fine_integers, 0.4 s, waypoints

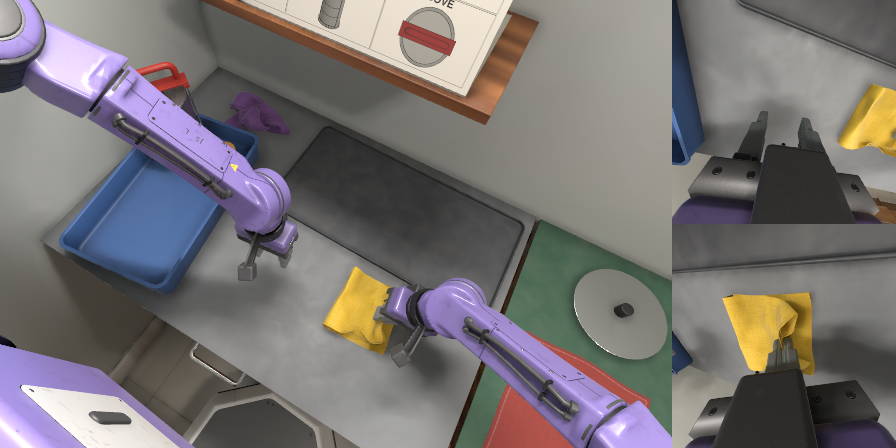R 443 -79 35, -8 42 -91, 16 -89 -42, 3. L 413 158 87, 0 0 -100, 16 -99 0, 45. Base. Camera 219 -79 798, 40 22 -89, 55 -84 4
44311,-7851,3471,-26962,-2438,531,254,41260,15822,8665,-31311,-2541,17,4501,0,0,0

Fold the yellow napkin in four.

44341,-8485,2657,-26954,-2428,515,273,41252,15824,8671,-31309,-2542,18,4501,0,-2,1
